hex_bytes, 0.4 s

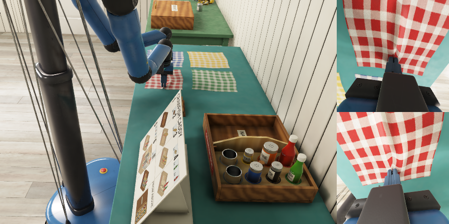R 4 785 1411, 0 100 0, 100 0 0, 2. L 5 785 1591, 0 100 0, -100 0 1, 2. Base. Camera 799, 2 57 82, 100 -4 0

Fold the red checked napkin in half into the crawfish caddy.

7FA7FC69D7C2812841F0A7FC80969C8247F0801F26800800800
